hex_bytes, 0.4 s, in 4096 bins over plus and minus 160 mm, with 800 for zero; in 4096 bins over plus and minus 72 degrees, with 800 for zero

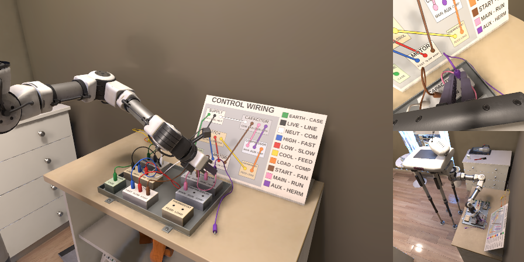R 53 470 785, 60 70 38, 54 0 -84, 10. Base. Camera 560, 0 39 92, 100 -1 0

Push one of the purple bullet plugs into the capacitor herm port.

7467FE8B7800800800FFF800800800
